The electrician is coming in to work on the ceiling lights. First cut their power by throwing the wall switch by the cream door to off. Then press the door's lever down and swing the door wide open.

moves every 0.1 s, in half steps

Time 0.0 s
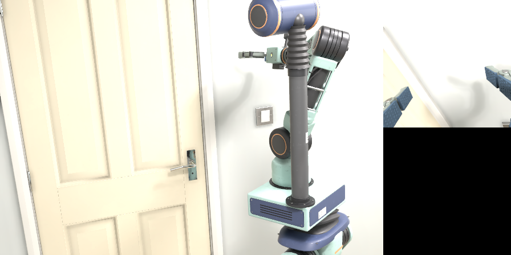C514 R557562763440508580579521557138e597538621

R500500500500500500460
R506504500504500499460
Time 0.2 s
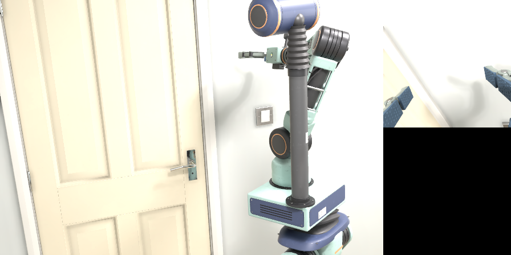C514 R557562763440507580579521557132e597538621

R515510499512498498460
R526520497521496494460
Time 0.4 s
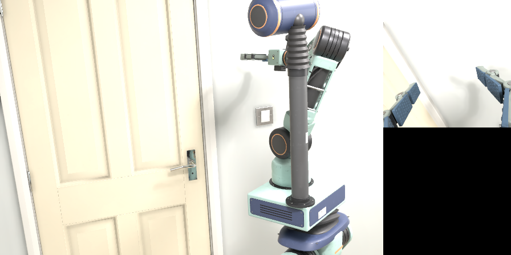C514 R559563763439504580579517559106e597538622

R535528496528494489460
R541532495532494488460
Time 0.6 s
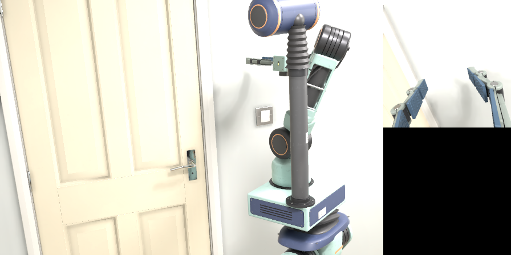C514 R562566763438499579578509562085e599537625

R541536495533492486460
R542538497532492482460
